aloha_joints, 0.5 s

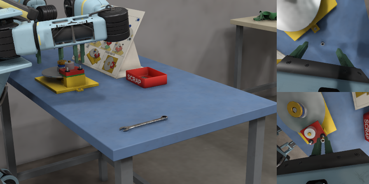R joints 124 25 -84 118 -82 95 -162, 394 -59 111, 0 -1 -100, 97 -26 0, 12. L joints 126 54 -98 133 92 -86 119, 378 212 52, 0 0 -100, -65 76 0, 95. Torso joints 379. Base. Camera -326 -1636 533, 50 81 -31, 84 -54 -2
[2.199, 0.951, -1.704, 2.317, 1.603, -1.498, 2.073, 0.86, 2.167, 0.435, -1.474, 2.055, -1.439, 1.658, -2.820, 0.11, 0.379, 0.000, 0.000, 0.000]

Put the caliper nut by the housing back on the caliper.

[2.131, 0.947, -1.738, 2.312, 1.511, -1.458, 2.120, 0.33, 2.144, 0.440, -1.486, 2.065, -1.469, 1.639, -2.827, 0.00, 0.379, 0.000, 0.000, 0.000]
